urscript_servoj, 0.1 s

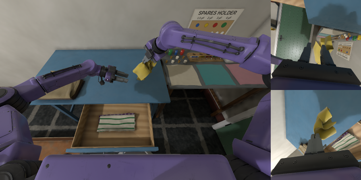R joints 121 36 70 98 -58 -65 -54, 579 -58 1087, 40 35 -85, -63 -56 -53, 2. L joints 88 50 79 92 -9 -53 -71, 539 59 979, 0 -92 -40, 100 1 0, 32. Torso joints 738. Base. Head 0 55. Camera 123 0 1443, 57 0 -82, 0 -100 0
servoj([2.1137, 0.6339, 1.2200, 1.7146, -1.0081, -1.1371, -0.9402]) # right
rq_move(249) # right
servoj([1.5288, 0.8685, 1.3746, 1.6073, -0.1490, -0.9284, -1.2376]) # left
rq_move(168) # left
set_torso([0.738])
set_base([0.000, 0.000, 0.0000])
set_head([0.0000, 0.9595])

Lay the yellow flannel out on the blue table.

servoj([2.0586, 0.6440, 1.2726, 1.6582, -0.9263, -1.1648, -1.1494]) # right
rq_move(250) # right
servoj([1.4733, 0.8621, 1.4155, 1.5894, -0.0952, -0.9304, -1.2993]) # left
rq_move(177) # left
set_base([0.000, 0.000, -0.0003])
